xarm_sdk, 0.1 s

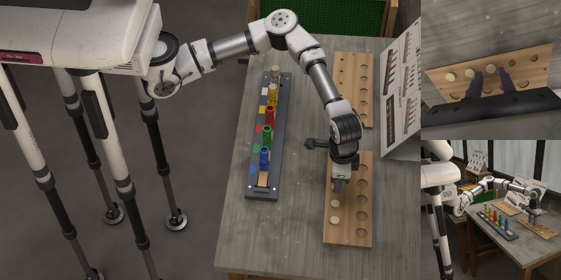R 752 -180 930, 0 0 -100, -2 100 0, 36. Base. Camera 683 -1177 2352, -16 60 -78, 98 18 -7
arm.set_servo_cartesian([751.6, -179.9, 930.3, 179.9, -0.1, -178.7])
arm.set_gripper_position(275)
base.move(0.0, 0.0, 0.0)

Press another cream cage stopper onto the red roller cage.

arm.set_servo_cartesian([751.5, -179.9, 925.3, 179.9, -0.1, -178.8])
